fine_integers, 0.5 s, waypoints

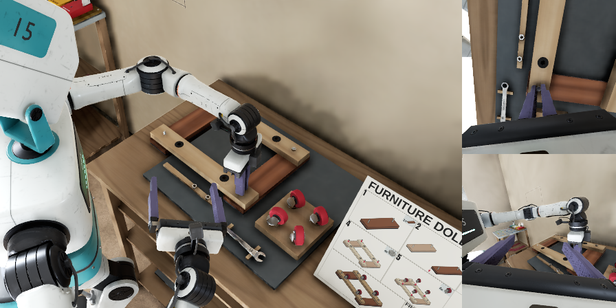R 353 -68 255, 15 99 -7, 94 -16 -29, 128. L 530 34 69, 0 0 -100, 71 70 0, 12. Base. Camera 247 -741 1076, 21 65 -73, 95 -30 1
35315,-6794,25482,-14866,-9330,-10679,12800,52955,3401,6916,12112,28986,-3,1193,0,0,0

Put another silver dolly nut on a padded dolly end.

35317,-6776,25483,-14869,-9332,-10678,12800,52913,3483,6908,11812,29110,4,2692,0,-3,-3
